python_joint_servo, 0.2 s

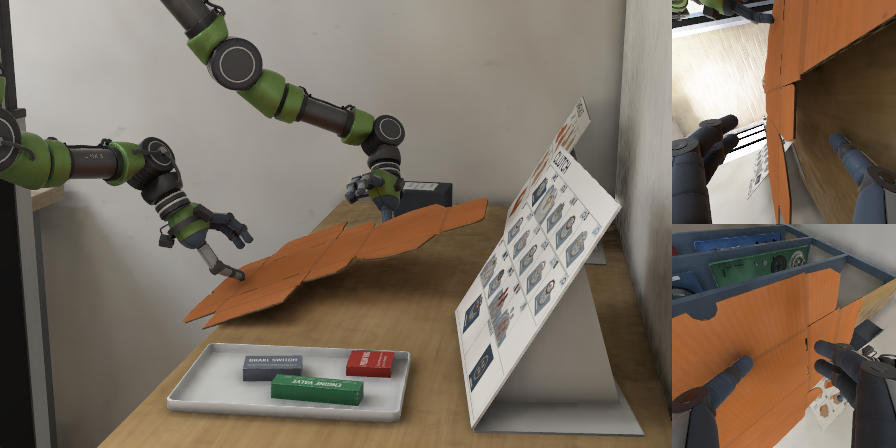R joints -65 -10 92 -36 -78 -3, 354 111 901, 60 51 -62, -16 83 53, 66, tips 0 -43 146, 12 41 146, -12 41 146. L joints 26 31 38 39 -79 -144, 567 259 950, -8 -96 -27, 38 22 -90, 99, tips 0 59 146, 12 -57 147, -12 -57 147. Torso joints 795. Base. Camera 904 -1536 1367, -21 95 -23, 98 22 -1
right.servo_j([-1.142, -0.182, 1.613, -0.631, -1.355, -0.044])
right.gripper.move(0.066)
right.move_thumb(0.000, -0.043, 0.146)
right.move_index(0.012, 0.041, 0.146)
right.move_middle(-0.012, 0.041, 0.146)
left.servo_j([0.459, 0.539, 0.660, 0.674, -1.371, -2.518])
left.gripper.move(0.099)
left.move_thumb(0.000, 0.059, 0.146)
left.move_index(0.012, -0.057, 0.147)
left.move_middle(-0.012, -0.057, 0.147)
torso.move(0.795)
base.move(0.000, 0.000, 0.000)

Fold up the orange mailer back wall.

right.servo_j([-1.140, -0.182, 1.612, -0.630, -1.352, -0.045])
right.gripper.move(0.069)
right.move_thumb(0.000, -0.045, 0.146)
right.move_index(0.012, 0.041, 0.147)
right.move_middle(-0.012, 0.041, 0.147)
left.servo_j([0.353, 0.527, 0.663, 0.694, -1.348, -2.453])
left.gripper.move(0.100)
left.move_index(0.012, -0.058, 0.147)
left.move_middle(-0.012, -0.058, 0.147)
